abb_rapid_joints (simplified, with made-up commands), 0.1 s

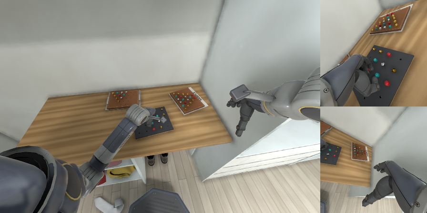R joints 58 94 -56 127 80 -100 64, 390 -181 297, 0 0 -100, 100 2 0, 96, tips 15 -12 123, 21 106 124, 4 106 125, -13 107 122, -28 104 102. L joints 45 24 -67 106 7 -80 26, 490 142 31, 0 0 -100, -100 3 0, 11, tips 18 -29 106, 17 -65 108, 6 -44 74, -10 -40 66, -21 -39 59. Torso joints 560. Base. Camera 110 15 619, 65 13 -75, 19 -98 0
T_ROB_R: MoveAbsJ [57.8,94.2,-55.5,127.2,79.7,-100.5,64.3], v10, fine, tool0;
T_ROB_R: g_MoveTo 96.0;
T_ROB_R: Set_thumb [14.9,-12.1,123.1];
T_ROB_R: Set_index [21.1,105.7,124.2];
T_ROB_R: Set_middle [3.9,106.3,125.3];
T_ROB_R: Set_ring [-12.5,106.7,121.6];
T_ROB_R: Set_little [-28.2,104.4,102.2];
T_ROB_L: MoveAbsJ [45.1,23.8,-67.1,105.6,7.2,-80.1,26.2], v10, fine, tool0;
T_ROB_L: g_MoveTo 10.9;
T_ROB_L: Set_thumb [17.7,-28.5,105.9];
T_ROB_L: Set_index [17.5,-65.2,107.6];
T_ROB_L: Set_middle [5.8,-43.6,74.2];
T_ROB_L: Set_ring [-10.0,-40.3,66.1];
T_ROB_L: Set_little [-21.4,-39.0,59.4];
Set_torso [560.2];
Set_base [0.0,0.0,0.0];

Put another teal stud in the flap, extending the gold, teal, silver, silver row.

T_ROB_L: MoveAbsJ [46.5,21.6,-68.1,104.1,5.8,-77.4,25.1], v100, fine, tool0;
T_ROB_L: g_MoveTo 6.9;
T_ROB_L: Set_thumb [17.7,-32.5,105.9];
T_ROB_L: Set_index [18.5,-61.2,107.6];
T_ROB_L: Set_middle [6.2,-43.7,73.9];
T_ROB_L: Set_ring [-10.0,-40.4,65.6];
T_ROB_L: Set_little [-21.1,-39.1,59.6];
Set_base [-0.1,0.0,0.0];
